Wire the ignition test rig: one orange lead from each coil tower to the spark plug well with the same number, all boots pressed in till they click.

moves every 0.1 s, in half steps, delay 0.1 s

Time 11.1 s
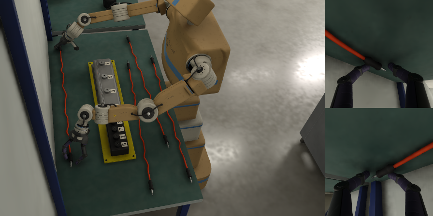C550 R390874677452580536436496424042t500471646i500529646e478810679 L433874483475582448592504462041t500528646i500472646e517822518

R552498502492538493500t500512497i500481495 L543496519512464497500t500488497i500518495
R551496500489540490500t500510498 L538496519516462497500t500491498i500513497
R546494498483540488500t500495502i500508502 L536494518521462497500t500505501i500493502
R540494496479540488500i500513504 L533494517526464499500t500507503i500488504
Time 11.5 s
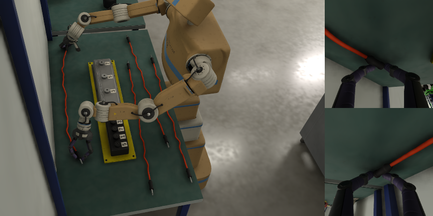C550 R399874677468585541417496444016t500481644i500514643e477809676 L441874486490587451599504487018t500519644i500485643e516822520

R538494495474538488500t500492503i500513504 L530494517527464500500t500507502i500488503
R538496495473538491500t500495502i500503501 L527496516525464501500t500501501i500494502
R535496494474538492500e498490505 L525496519523462502500t500499500
R533498495475538494500t500499500i500497499e500500513 L525496519522462505500i500501500
